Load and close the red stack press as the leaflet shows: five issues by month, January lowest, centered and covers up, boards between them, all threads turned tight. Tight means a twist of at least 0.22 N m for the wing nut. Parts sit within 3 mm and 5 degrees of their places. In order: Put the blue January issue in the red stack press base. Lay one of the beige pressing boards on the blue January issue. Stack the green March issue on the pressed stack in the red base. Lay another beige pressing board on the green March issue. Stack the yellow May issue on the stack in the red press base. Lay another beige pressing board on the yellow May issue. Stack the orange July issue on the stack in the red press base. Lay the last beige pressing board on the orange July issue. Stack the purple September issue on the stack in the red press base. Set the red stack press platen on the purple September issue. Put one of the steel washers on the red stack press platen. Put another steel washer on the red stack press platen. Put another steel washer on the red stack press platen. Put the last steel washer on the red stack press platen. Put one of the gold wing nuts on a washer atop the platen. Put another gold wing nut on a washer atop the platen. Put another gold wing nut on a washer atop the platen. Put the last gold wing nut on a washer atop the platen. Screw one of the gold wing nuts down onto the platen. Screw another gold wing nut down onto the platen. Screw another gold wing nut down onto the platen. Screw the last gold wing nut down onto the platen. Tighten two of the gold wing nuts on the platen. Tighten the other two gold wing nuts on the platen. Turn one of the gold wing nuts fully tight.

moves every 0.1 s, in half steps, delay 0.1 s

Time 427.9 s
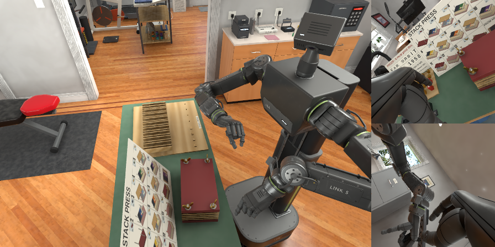C542 R546643382517550415545419462010t513523604i513556605m505536562r492534556l482533550e525669496 L551672338500600500594500534059t513511603i513414605m506464562r492467555l482467550e643628318

R514476488496498476500e481462493
R506486494499500484500e490478495
hold
R501496502
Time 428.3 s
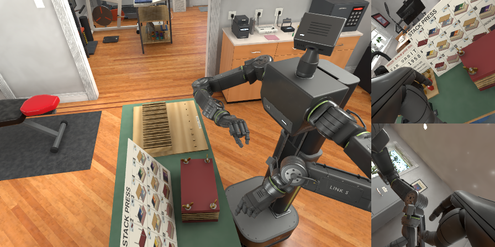C542 R549639379524545414535413465010t513523604i513556605m505536562r492534556l482533550e521661495 L551672338500600500594500534059t513511603i513414605m506464562r492467555l482467550e643628318

hold
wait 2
R501496502501500497500
R498494497500502493500e494486499
R493492493503506486500
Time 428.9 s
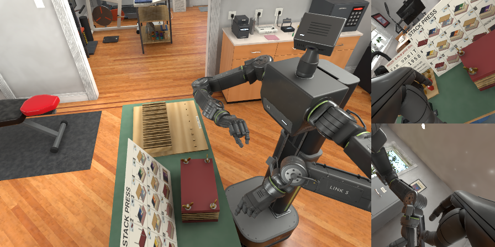C542 R549639379525544414533413465010t513523604i513556605m505536562r492534556l482533550e521661495 L551672338500600500594500534059t513511603i513414605m506464562r492467555l482467550e643628318

R484494487506512480500e487464499
R471500481510520475500e485456503
R454512477517528472500
R434532476528538470500e482430502
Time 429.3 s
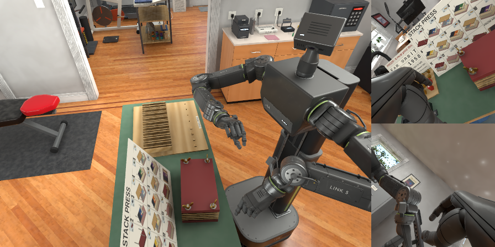C542 R545639376524544414519411459010t513523604i513556605m505536562r492534556l482533550e519655495 L551672338500600500594500534059t513511603i513414605m506464562r492467555l482467550e643628318

R416554481538548470500e483422506
R399580495552558473500e486416507
R385602518564564477500e489414509
R379618545576564481500e493412514
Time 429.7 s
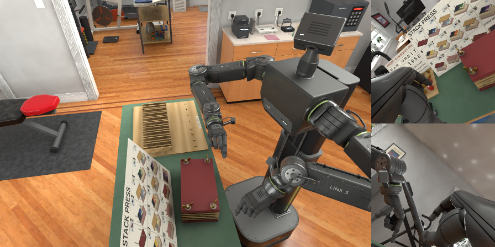C542 R530649373510561421489422439010t513523604i513556605m505536562r492534556l482533550e516644495 L551672338500600500594500534059t513511603i513414605m506464562r492467555l482467550e643628318

R382624575583562484500e497412514 Le497500499
R394618600584558486500e501414516
R412606617584552486500e504418514
R432586623577544486500
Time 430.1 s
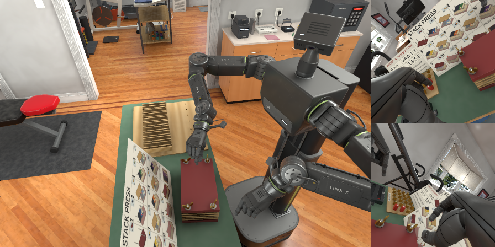C542 R509671386495590456457458420010t513523604i513556605m505536562r492534556l482533550e515630498 L551672338500600500594499534059t513511603i513414605m506464562r492467555l482467550e643628318

R452566617568536487500
R468546602554528488500
R483528576541518490500e506464501
R492514546524510494500e503478498
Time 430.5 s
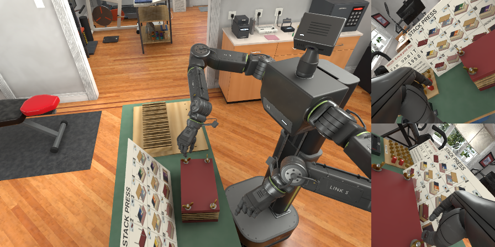C542 R501683407498600492438493422010t513523604i513556605m505536562r492534556l482533550e517620501 L551672338500600500594500534059t513511603i513414605m506464562r492467555l482467550e644628318

Re502484496
L501500502
R502500503
R502500503
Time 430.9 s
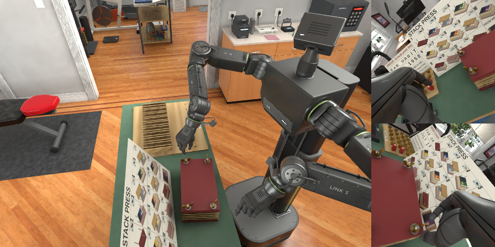C542 R501684410500600500436500423010t513523604i513556605m505536562r492534556l482533550e517617501 L551672338500600500594500534059t513511603i513414605m506464562r492467555l482467550e644628318

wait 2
R500508500
R497518499
R495532496500502500500
R492540495
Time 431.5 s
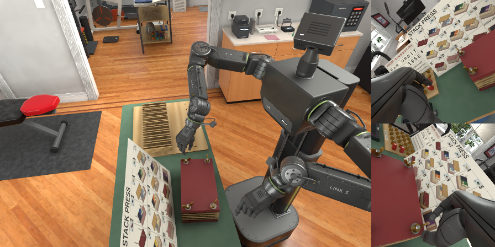C542 R500685410500600500436500424010t513523604i513556605m505536562r492534556l482533550e517618501 L551672338500600500594500534059t513511603i513414605m506464562r492467555l482467550e643628318

R494544494
R495542496
R500536500500500500500
R499528503
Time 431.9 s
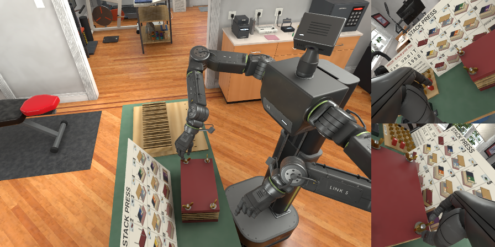C542 R499693409500600500435500424010t513523604i513556605m505536562r492534556l482533550e516623498 L550672338500600500594500534059t513511603i513414605m506464562r492467555l482467550e643628318

R502518503
hold
hold
hold
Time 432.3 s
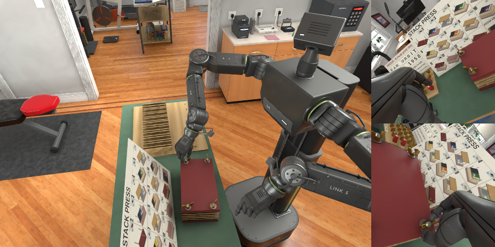C542 R499697409500600500435500424010t513523604i513556605m505536562r492534556l482533550e516625498 L551672338500600500594500534059t513511603i513414605m506464562r492467555l482467550e644628318

R501500502500520500500
R500500500498538501500e499506479
R500500500496552498500
R499498503492554495500
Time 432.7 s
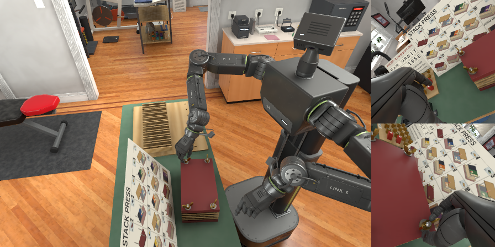C542 R499697409500600500428500431010t513523604i513556605m505536562r492534556l482533550e515626496 L551672338500600500594500534059t513511603i513414605m506464562r492467555l482467550e644628318

R501498504490556495500i499500501
R501498504490556495500t501503500i500498500e499512477
R499500506490556495500t502508498i500493498m500500498r500500498l500500498
R499500506488556496500t503512498i501490497m500500497l501500498
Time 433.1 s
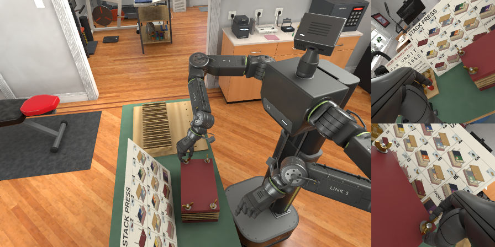C542 R499697408503600495410500457011t510522604i514556606m505536562r492534556l482533550e515628493 L551672338500600500594500534059t513511603i513414605m506464562r492467555l482467550e643628318

R502500506489558498500t503509498i500493498r500500497e501496466
R503500505490556499500m500500497l501500498e503478457
R503498505491544501500t504505499i499495499m500500497r500500498e504472459
R503498505493532500500t504503499i499497499r500500498l500500498e504476473
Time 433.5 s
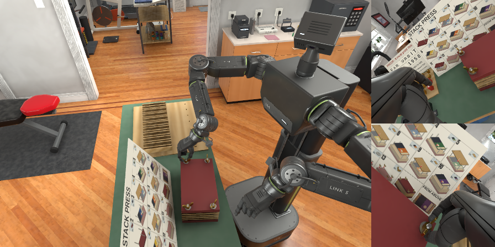C542 R499697408501599487401500490006t509526603i514554605m505536559r492534553l483533548e515628488 L550672338500600500594500534059t513511603i513414605m506464562r492467555l482467550e643627318

R503498505496524501500t504502500m500500498r500500498l500500498
R502498506496520501500t504501500i499498499r500501499l500501499e504484481
R502500506496520501500t504500501i499499500m500500501
R503500505496520501500r500501501l500500501e504482481
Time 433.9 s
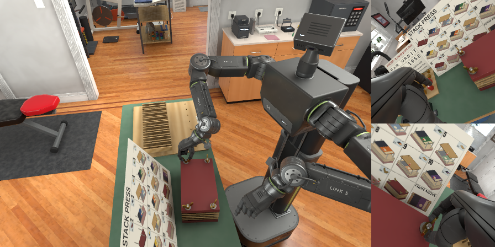C542 R499697408499599483400500507007t509526604i514554605m505537556r492534551l482533546e516624484 L550672338500600500594500534059t513511603i513414605m506464562r492467555l482467550e643628318

R503498505497520499500t504502500m500500502
R503500505497518499500m500500502r500500501l500500501e505486475
R502500503497518499500t503500500r500500501l500500501
R502500503498520501500t503499500i499499500m500500502r500500502l500500501e506484477
